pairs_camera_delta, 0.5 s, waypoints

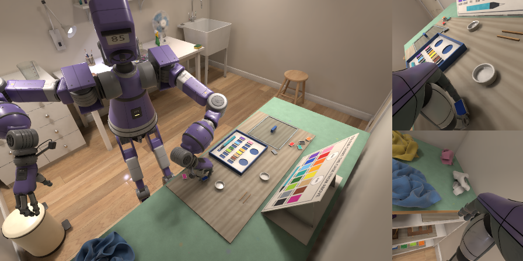R -555 243 765, 3 76 65, 10 65 -76, 96, tips 15 -12 123, 21 106 124, 4 106 125, -13 107 122. L 42 224 1010, 3 76 65, -85 36 -39, 16, tips 15 -25 124, 15 -68 126, 7 -43 74, -10 -40 66. Base. Camera 854, -3 -76 -65

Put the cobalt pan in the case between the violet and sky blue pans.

R: position x=+0 y=+0 z=+0 thumb thumb_x=+0 thumb_y=+0 thumb_z=+0 index index_x=+0 index_y=+0 index_z=+0 ring ring_x=+0 ring_y=+0 ring_z=+0 | L: position x=+0 y=-8 z=-6 grip=-15 thumb thumb_x=+1 thumb_y=-10 thumb_z=-2 index index_x=+1 index_y=+10 index_z=-2 middle middle_x=+0 middle_y=+0 middle_z=-4 ring ring_x=+0 ring_y=+0 ring_z=-4 | base forward=+0 left=+0 turn_left=+0.0
